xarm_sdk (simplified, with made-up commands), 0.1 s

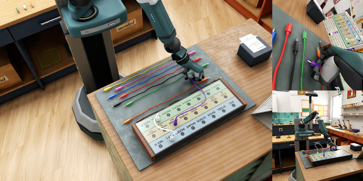R 536 370 14, 20 -14 -97, 56 83 0, 1, tips 18 34 106, 19 57 107, 7 43 72. Base. Camera 1245 -135 1147, -56 16 -81, 38 92 -7
arm.set_servo_cartesian([535.8, 370.3, 14.0, 180.0, 14.0, 145.6])
arm.set_gripper_position(10)
arm.move_thumb(18.2, 33.8, 105.7)
arm.move_index(19.0, 56.6, 107.0)
arm.move_middle(6.5, 43.2, 71.5)
base.move(0.0, 0.0, 0.0)

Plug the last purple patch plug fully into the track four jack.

arm.set_servo_cartesian([536.1, 369.5, 12.9, 180.0, 14.1, 145.5])
arm.set_gripper_position(0)
arm.move_thumb(19.1, 43.5, 100.8)
arm.move_index(20.6, 46.6, 102.1)
arm.move_middle(6.5, 43.2, 68.5)
